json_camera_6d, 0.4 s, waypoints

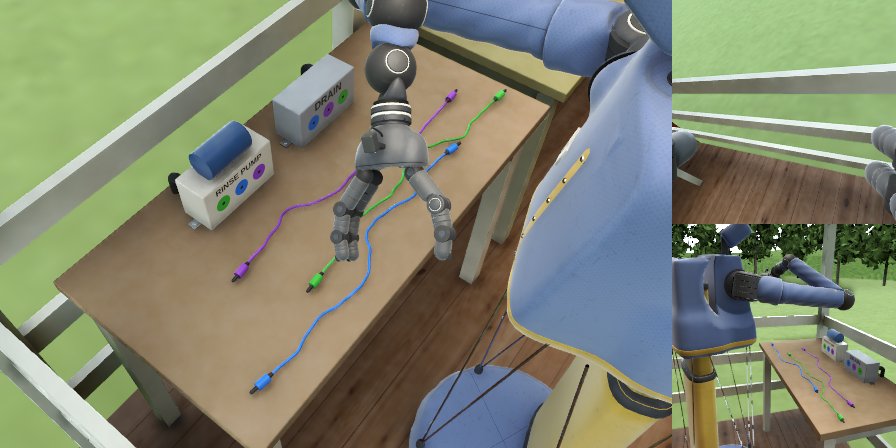R 82 33 930, 0 100 -7, -85 4 52, 132, tips 0 -78 177, 15 76 179, -15 76 179. Base. Camera 1274, 0 -59 -81
{"arm": {"position": [0.082, 0.033, 0.930], "rotation": [-0.526, -0.053, -0.849, -0.851, 0.038, 0.524], "gripper": 0.132, "thumb": [0.000, -0.078, 0.177], "index": [0.015, 0.076, 0.179], "middle": [-0.015, 0.076, 0.179]}, "base": [0.000, 0.000, 0.000]}

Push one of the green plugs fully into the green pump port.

{"arm": {"position": [0.075, 0.037, 0.976], "rotation": [-0.751, -0.037, -0.660, -0.658, -0.048, 0.751], "gripper": 0.105, "thumb": [0.000, -0.067, 0.177], "index": [0.015, 0.058, 0.178], "middle": [-0.015, 0.058, 0.178]}, "base": [0.000, 0.000, 0.000]}
